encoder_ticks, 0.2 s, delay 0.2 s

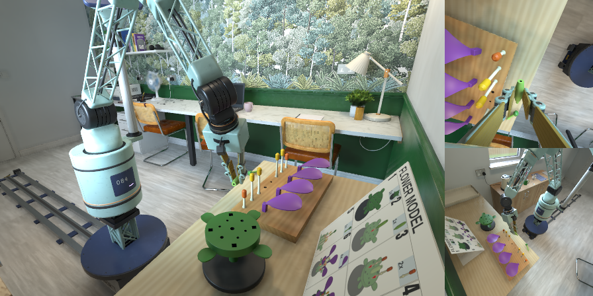R joints 3 38 108 32 43 52, 752 89 84, -5 37 -93, -99 -16 -1, 22. Torso joints 31. Camera 1133 -546 493, -53 76 -37, 83 56 -4
2079,2482,3273,2417,2537,2642,22,31

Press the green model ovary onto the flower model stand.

2007,2409,3233,2037,2533,2990,0,31
